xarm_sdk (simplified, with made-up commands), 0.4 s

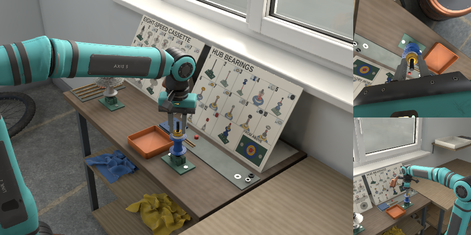R 562 -35 140, 0 0 -100, -73 68 0, 28. Camera -57 -912 873, 48 69 -54, 82 -58 0
arm.set_servo_cartesian([562.0, -34.8, 140.4, -179.9, 0.0, -132.9])
arm.set_gripper_position(219)

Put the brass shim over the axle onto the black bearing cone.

arm.set_servo_cartesian([563.7, -36.6, 174.5, -180.0, -0.1, -131.9])
arm.set_gripper_position(221)
